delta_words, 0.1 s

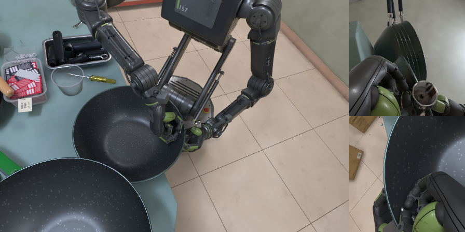R 125 670 368, 85 53 2, -38 63 -67, 0, tips 19 35 106, 19 56 108, 6 45 63, -10 43 56, -22 41 51. L 121 667 363, -86 -50 3, 1 3 100, 0, tips 18 -35 105, 19 -57 106, 6 -44 71, -10 -40 63, -21 -40 57. Camera 750, 13 83 54, 99 -16 0

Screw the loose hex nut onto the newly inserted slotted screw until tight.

R right 6 down 1 away 2 tipaway 0 close 1t503515491i503485491m500499501r500499500l500500500 L left 5 up 5 tipaway 0 open 1t501498500i500502500m500500501r500500499l500500499
